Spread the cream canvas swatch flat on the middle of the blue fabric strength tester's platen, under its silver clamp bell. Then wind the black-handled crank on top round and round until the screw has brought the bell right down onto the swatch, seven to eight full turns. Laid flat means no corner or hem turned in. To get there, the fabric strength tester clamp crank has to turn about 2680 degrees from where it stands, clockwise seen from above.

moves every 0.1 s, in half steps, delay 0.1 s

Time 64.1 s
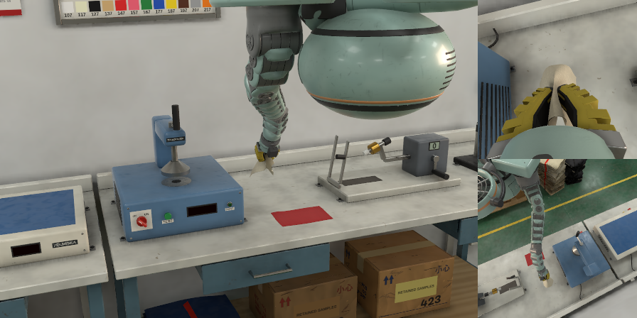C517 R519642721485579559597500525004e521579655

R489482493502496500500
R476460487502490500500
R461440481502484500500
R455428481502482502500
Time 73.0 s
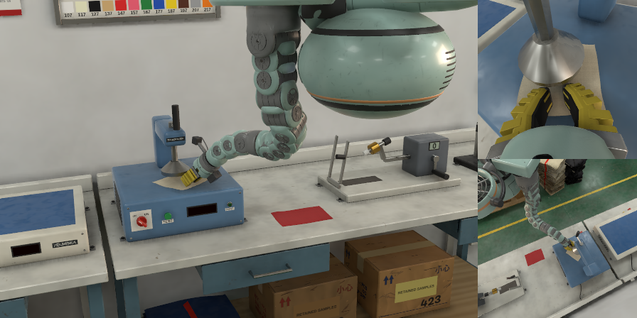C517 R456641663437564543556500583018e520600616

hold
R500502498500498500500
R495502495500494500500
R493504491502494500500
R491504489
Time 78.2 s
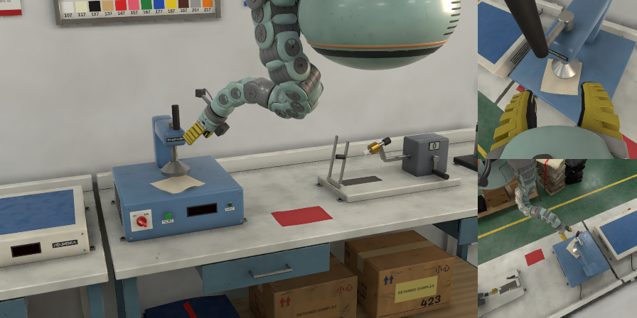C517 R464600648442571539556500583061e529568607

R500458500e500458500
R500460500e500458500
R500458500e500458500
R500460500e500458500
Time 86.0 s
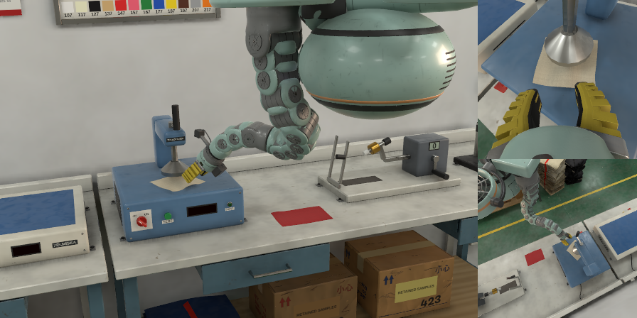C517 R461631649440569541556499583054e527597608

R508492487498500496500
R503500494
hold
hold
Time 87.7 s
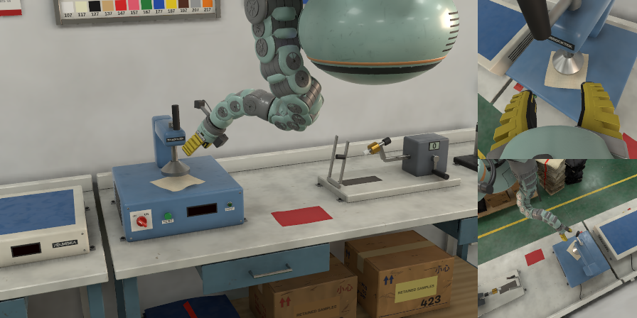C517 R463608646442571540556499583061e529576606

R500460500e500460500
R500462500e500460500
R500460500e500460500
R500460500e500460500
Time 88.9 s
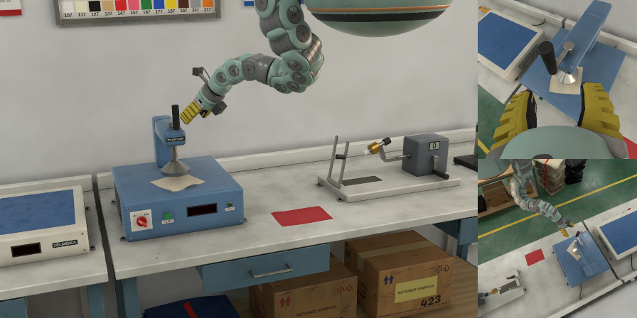C517 R463585646442571540556500583061e529551606

hold
hold
hold
R485498508498500496494
R470498516495500495488
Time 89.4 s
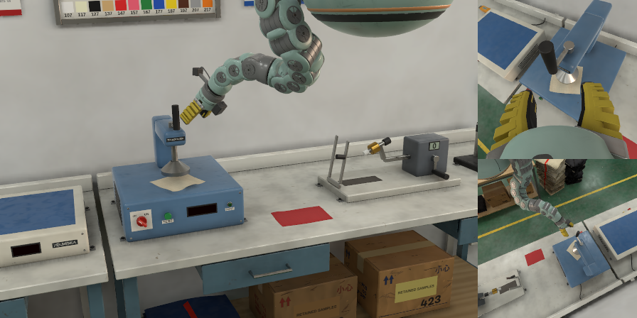C517 R463585646442571540556499583061e529551606

R460496519493502493500
R462498519493502491481e450492538
R460496519495502493500e457486542
R462496521497500494489e463482541
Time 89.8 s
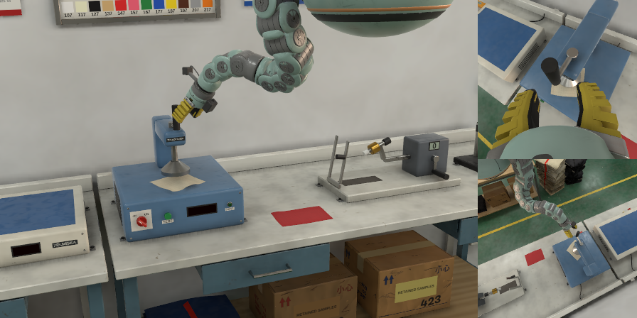C517 R455585650446576537556500583049e520550613

R468498518e469488530
R476498517
R487498508
R498500502500502500500
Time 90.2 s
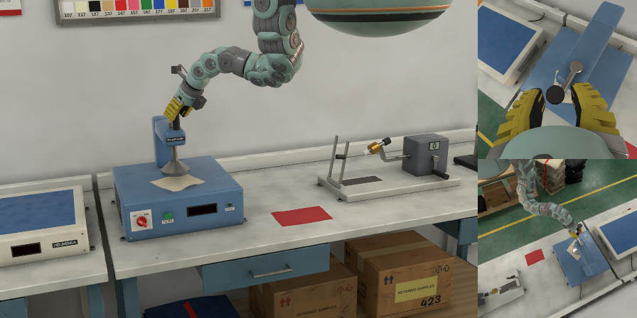C517 R448584654448578535556500583040e512548620

hold
R502500500500500500460
hold
hold
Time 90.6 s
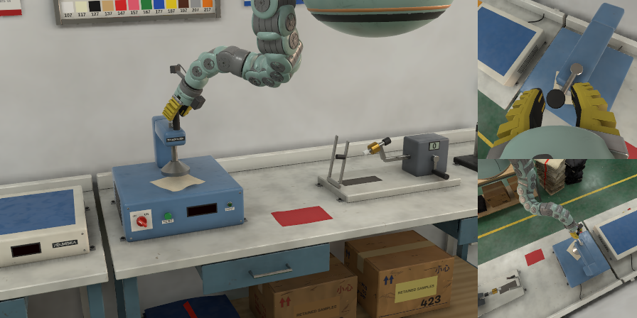C517 R448584654448577536556500583040e512548620

hold
hold
hold
hold
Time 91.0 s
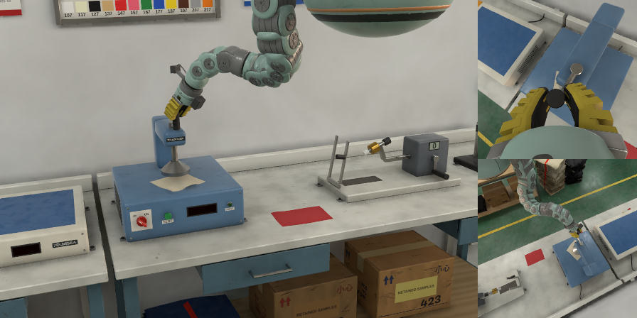C517 R448584654448577536556500583021e512548620

hold
hold
hold
hold
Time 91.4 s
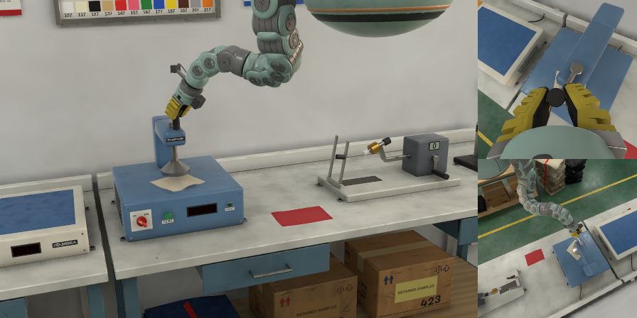C517 R448584654448578536556500583018e512548620

R483502496e488498503
R467502492e475492509
R447502494e458486517
R434500502e444480521
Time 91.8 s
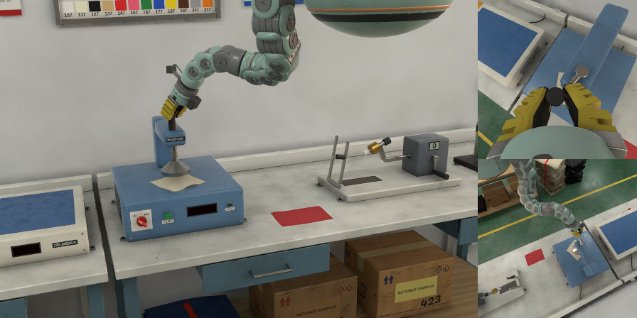C517 R444584653448578536557500582018e510547621

R430498517500498502500e436480522
R435496530
R445494543
R454494552
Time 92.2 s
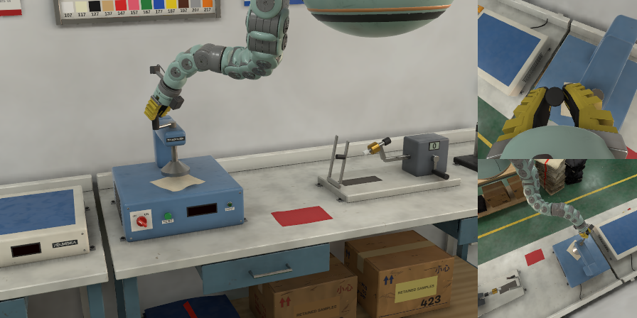C517 R431585659449578535558501582018e497543625

R469494562
R482492567
R498492569502498502500
R513492571
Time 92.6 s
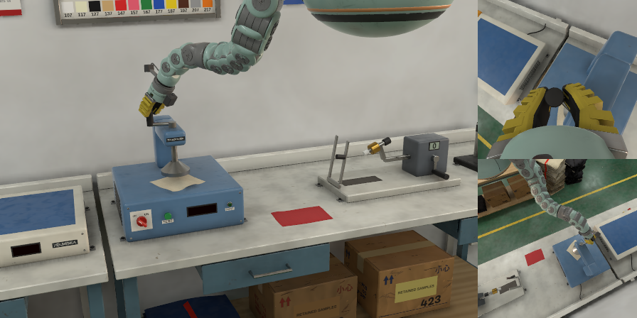C517 R426585672449579535557501582018e486540629

R530492567
R544494561
R557494551
R569496540
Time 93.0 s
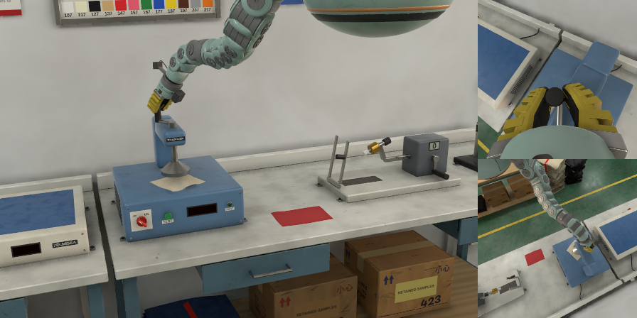C517 R432585685448578535557501582018e484537635

R573496523
R577498507
R573500489
R569502473502498500500
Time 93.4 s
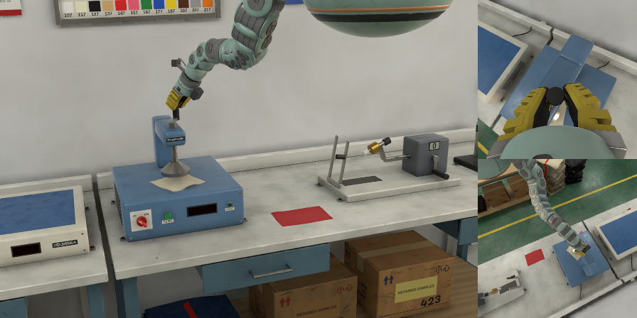C517 R447584689448577536557501582018e497538638

R557504459e578514478
R550504448500498498500e571512473
R535506437e559508469
R522506429e548502468
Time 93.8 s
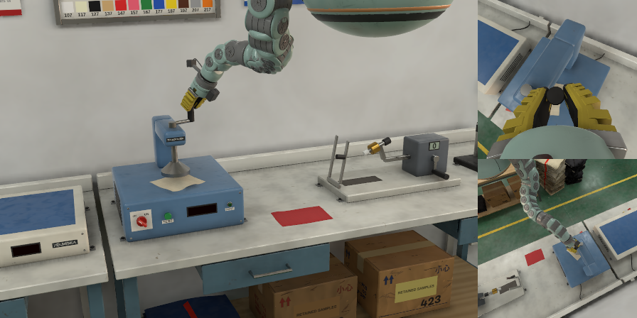C517 R459584680448577537558500582018e514541634

R505508423e532502468
R491508423e516504470
R473506427e497512472
R459506430
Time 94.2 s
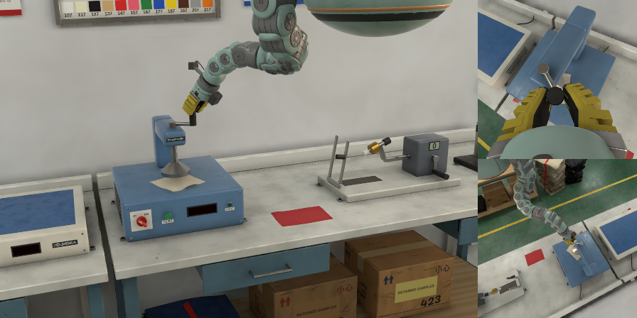C517 R460584665448577537558500582018e522541627

R447504444
R436504453
R430502468
R427500483
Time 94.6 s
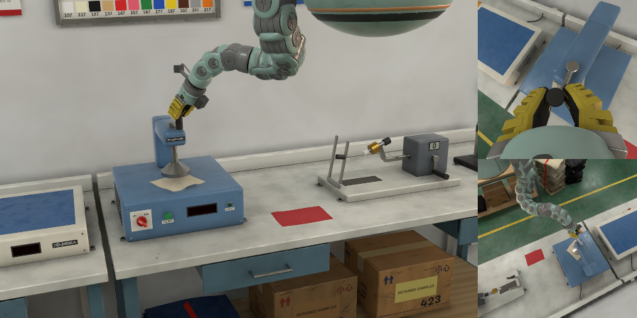C517 R449584654448578536557501582019e516544623

R425498499e433498508
R429498513500498502500e433490514
R435496528
R442496539
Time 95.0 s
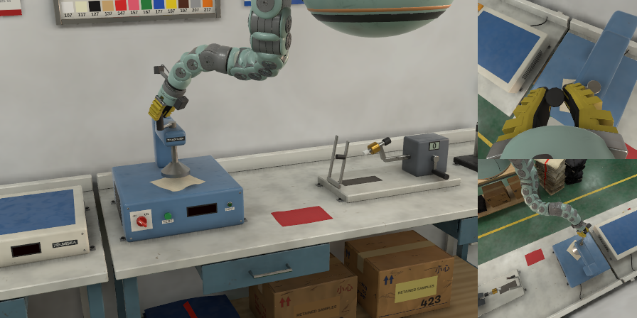C517 R434585656449578536557500582019e501544624

R454494550
R467494558
R480494565502498502500
R494494569
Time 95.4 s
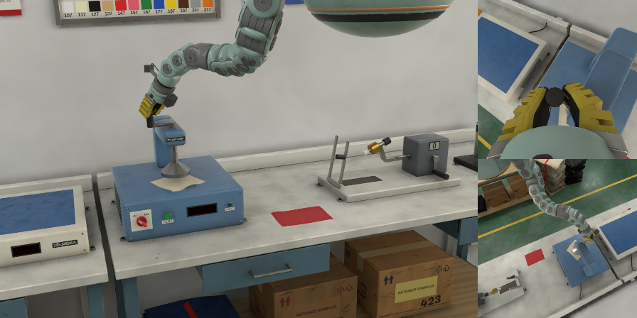C517 R426585668449578535557501582019e488541628

R510494569
R524494568
R542494563
R555494552500498502500
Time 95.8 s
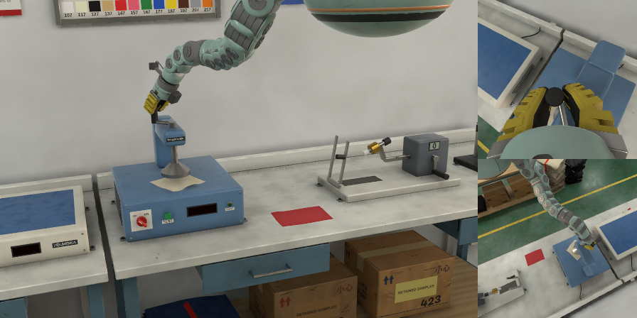C517 R429585682449578536557500582018e483538633

R567496540
R572498525
R576500509
R576500493
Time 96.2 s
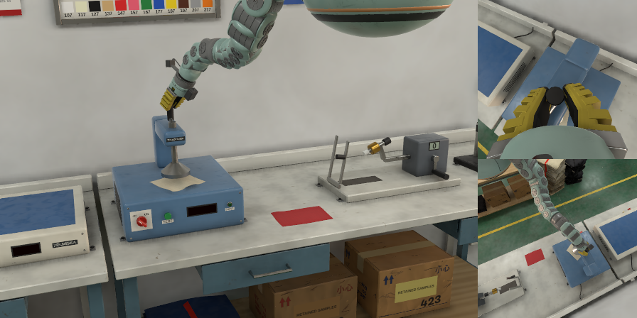C517 R442584689448577536557500582018e492538638

R572502477502500498500
R562504462e580516478
R550504450
R539506439
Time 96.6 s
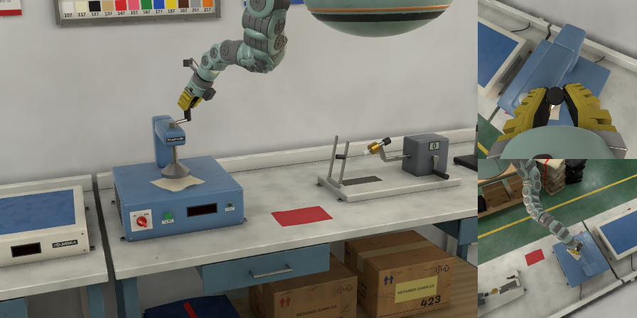C517 R456584683448577537558500582018e509540635

R525508428
R511508424
R493508422
R479508424e500512470
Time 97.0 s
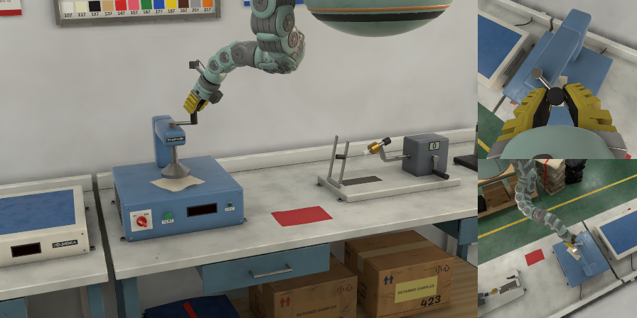C517 R461584669448577537558499581018e521541629

R461506428498496500500e482520472
R450506440
R438504451
R431502464
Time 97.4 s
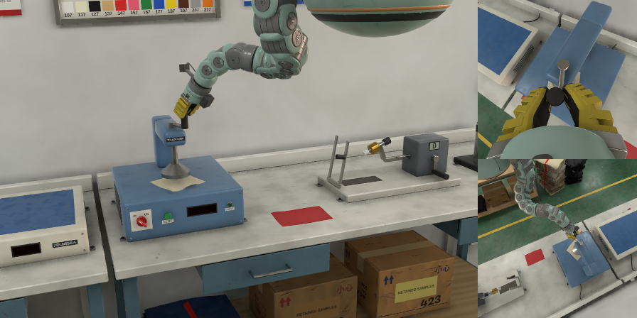C517 R453584656448577536557500582018e519543623

R427502481
R427500495
R429498511e433490514
R432496524500498502500
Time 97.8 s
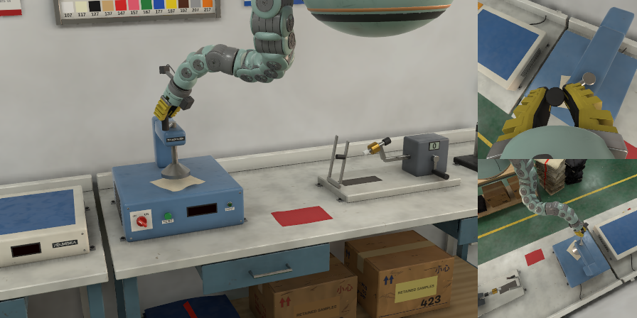C517 R438585654449578536557500582018e505545623

R442496537
R451496546
R465496557
R478494563500498502500
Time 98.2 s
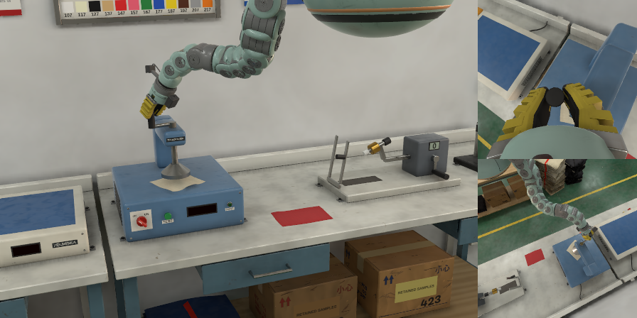C517 R428585664449578535557501582018e492542626

R492494567
R509494569
R522494566
R538494564
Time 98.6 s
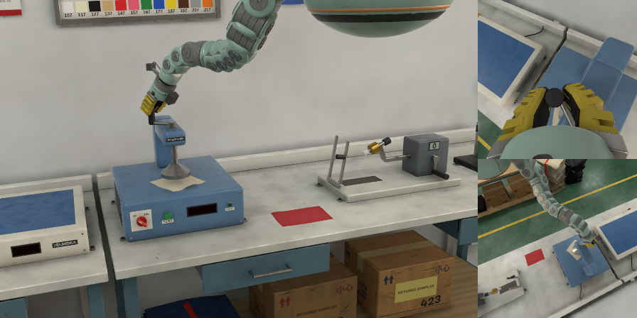C517 R427585678448578535557501582019e484539631

R553494554
R564496545502498500500
R560498527
R550500510
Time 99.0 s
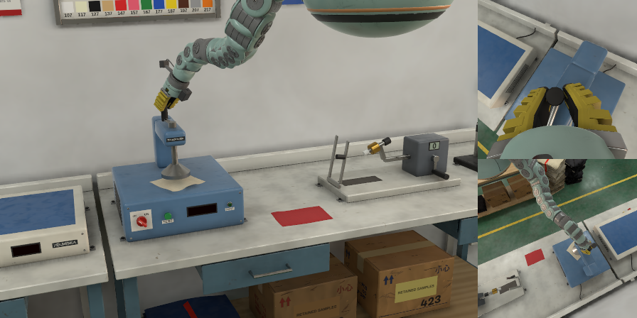C517 R437584688448578536557500582018e488537637

R530500500
hold
R506502497
hold
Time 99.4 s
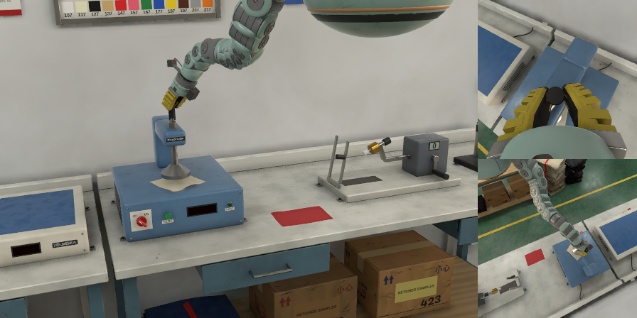C517 R442584689448577536557500582017e493538638

R506502497500500500500
hold
hold
R522502497
R540502495
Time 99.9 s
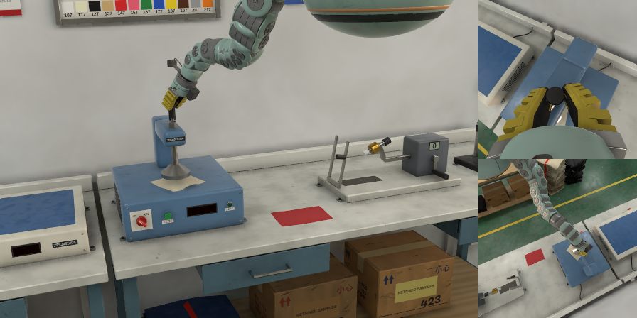C517 R442584689448577536557500582017e493538638

R557502489
R562502476
R560504462
R552506449500498498500e573512473
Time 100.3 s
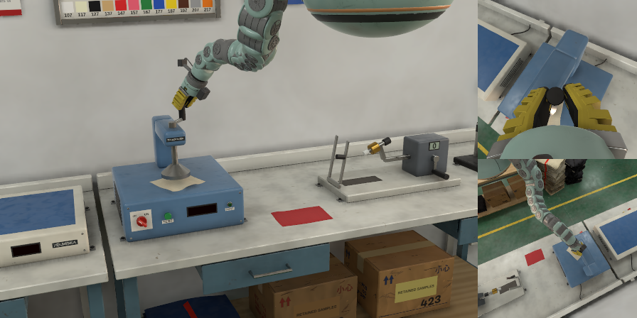C517 R451584687448577537557500582018e505540637

R539506439e561512468
R526508430
R509508424
R494508420
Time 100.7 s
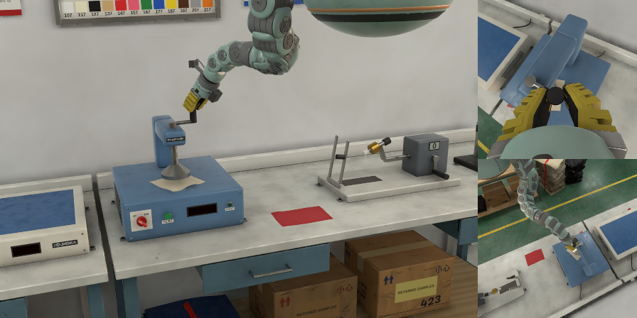C517 R460583675448577537557500582018e519541630

R477506424
R461506430
R449506442e465520478
R438504451500498500500
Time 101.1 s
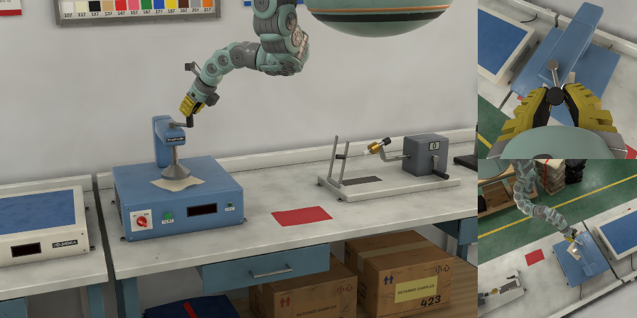C517 R457584660448577536558500582018e521542625

R431502466
R427500479
R425500495e433496510
R429498511e433488516
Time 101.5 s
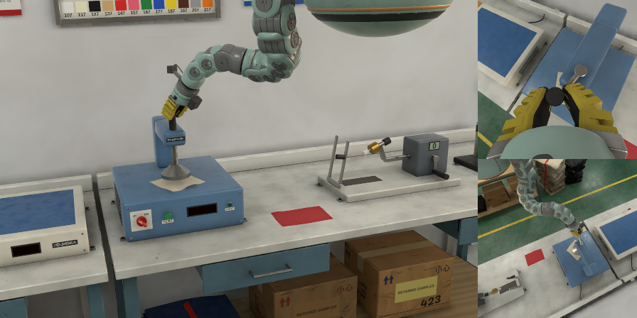C517 R444584653449578536558500582018e509545622

R435496526
R442496537
R453496548500498502500
R465496557
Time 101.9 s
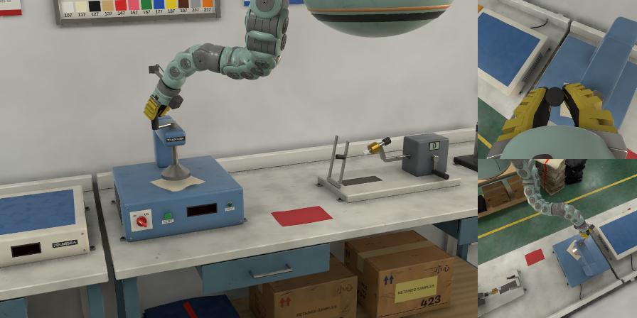C517 R431585659449578536557500582018e494543626

R478494565502498502500
R492494567
R509494569502498502500
R522494568
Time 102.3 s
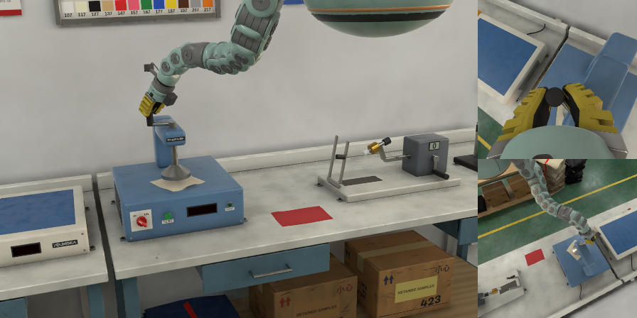C517 R426585673449578535557501582019e485539630

R540494564
R551494554
R566496542
R572498529
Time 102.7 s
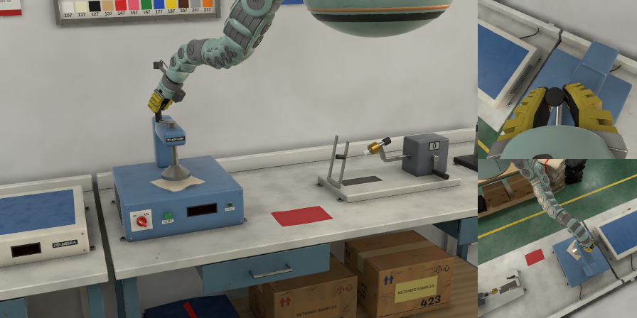C517 R433585685448578536557500582018e485537636

R576500513
R576500497
R572502479
R564504466e582518480
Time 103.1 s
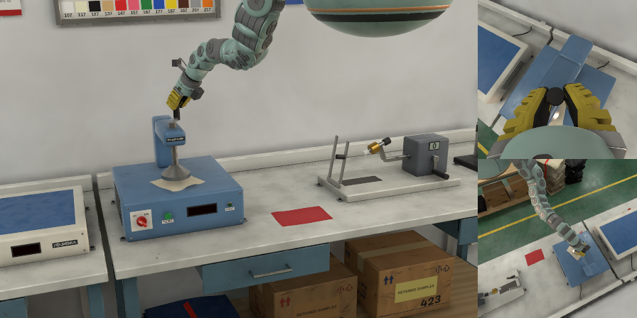C517 R447584688448577536557500582018e499539638

R554504451500498498500e575516473
R545506440e569508469
R528508430498498498500
R513508424
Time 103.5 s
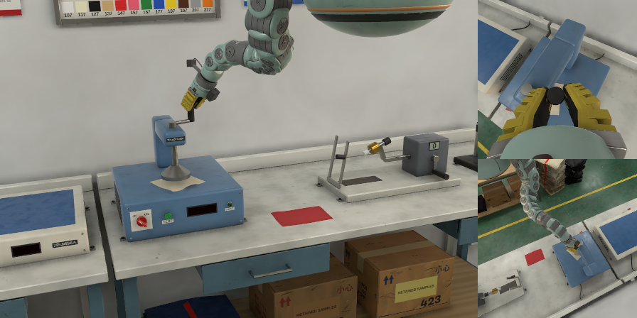C517 R459583679448577537557499582018e516541632

R496508422
R480508422
R463508428
R452506437e469520474
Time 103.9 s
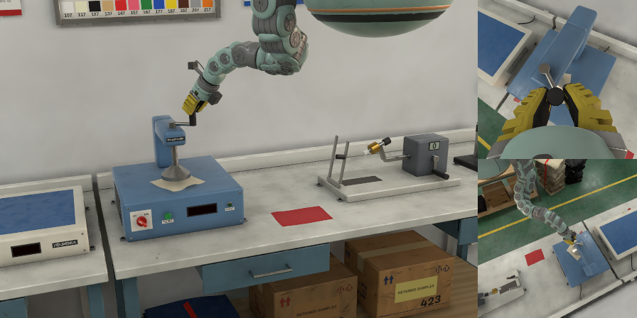C517 R459583664448577536557500582018e522541626

R439506447500498500500e453522480
R433504462e444516489
R427502479e435510498
R426502491e434500504
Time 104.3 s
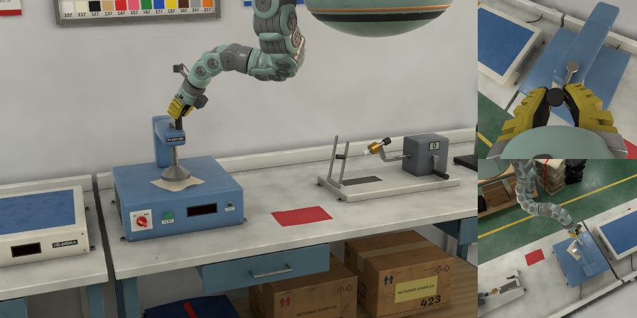C517 R448584654448578536558500582019e513545622

R431500509e435490512
R434498520500498502500e435488514
R442496535
R449496547
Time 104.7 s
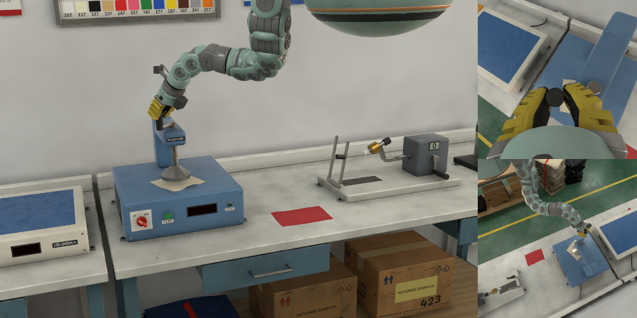C517 R434585656449578536558500582018e499544624

R462496555
R476494563502498502500
R490494568
R505494570
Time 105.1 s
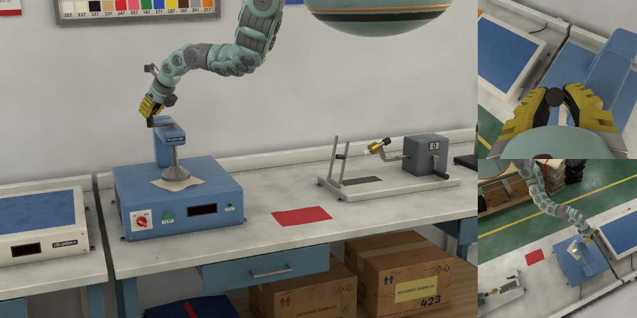C517 R426585668448578535557501582019e487541628

R520494566
R536494562
R549496556500498500500
R564496549
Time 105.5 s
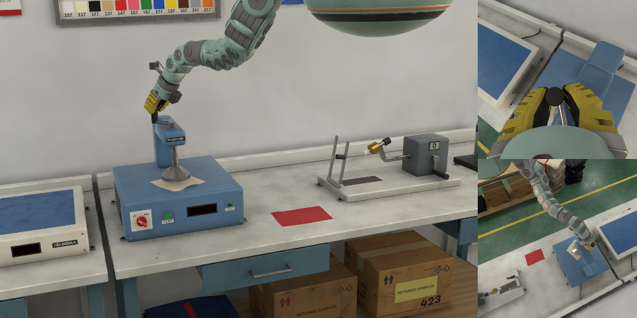C517 R429585682448578536557500582018e484538634

R575498533
R577498517
R576500499
R572502483
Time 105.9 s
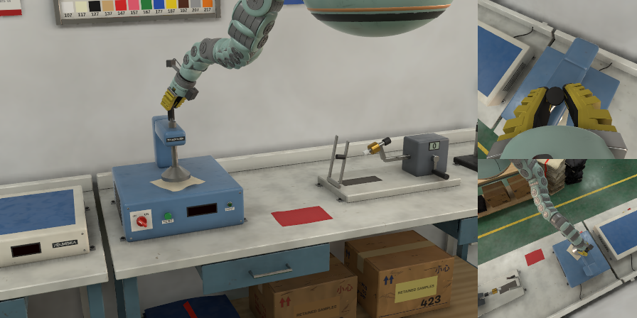C517 R443584689448578536557500582018e494538638

R567502468500498500500
R557504455e579516474
R545506440500498498500
R532506432500500498500
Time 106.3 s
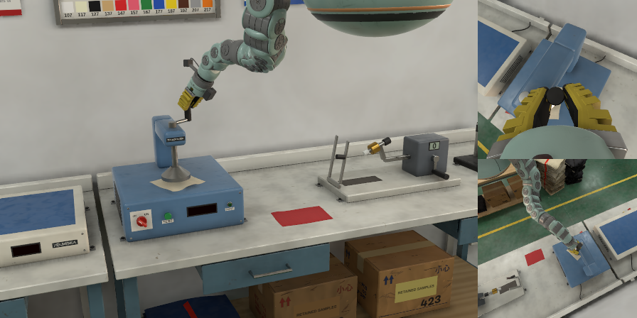C517 R456584683447577536557500582018e511541635

R517508423
R500508421
R482508422
R467508427e489516473
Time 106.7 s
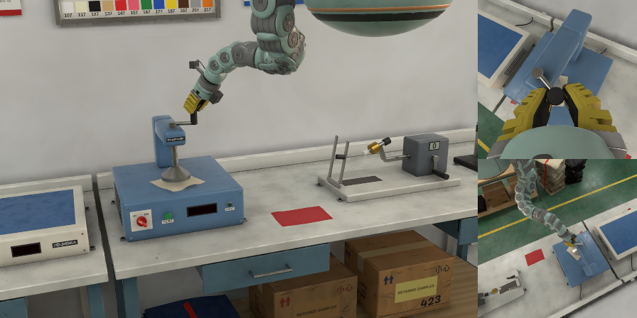C517 R461583669448577538558499581018e522541627

R454506435e471520475
R441506445
R435504460
R432502474
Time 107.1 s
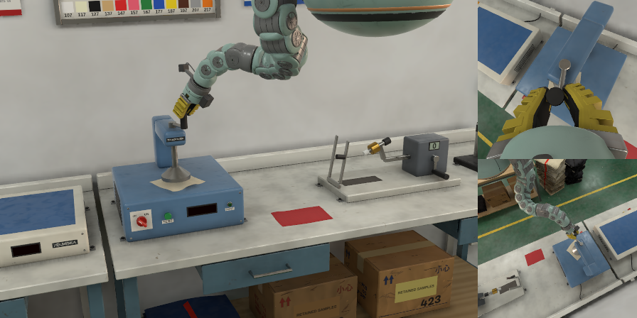C517 R452584656448577536557500582018e517544623

R440502489
R452500500
R474500501
R490500499
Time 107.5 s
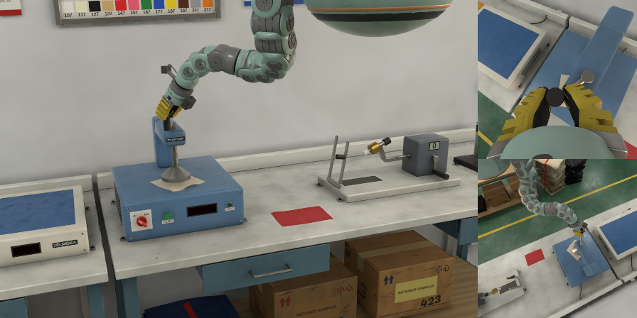C517 R440584654448578535557500582018e506545623

hold
R496500499500500502500
hold
hold
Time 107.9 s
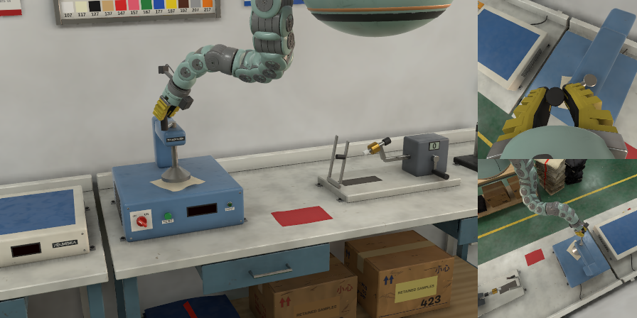C517 R439584654448578536557500582018e505545623

R484500502
R466500506e471488512
R452498520e456482518
R447498531
